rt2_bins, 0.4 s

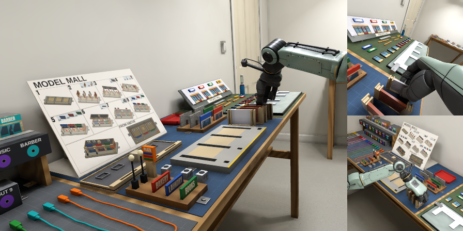R 435 -442 60, 25 -9 -97, -25 -97 2, 14, tips 20 40 149, 31 72 150, 8 72 150, -13 49 80. Base. Camera 523 670 281, 24 -95 -21, -97 -23 -10

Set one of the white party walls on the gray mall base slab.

0 128 128 127 128 128 128 237 128 132 129 128 125 128 128 125 128 128 128 128 128 128 128
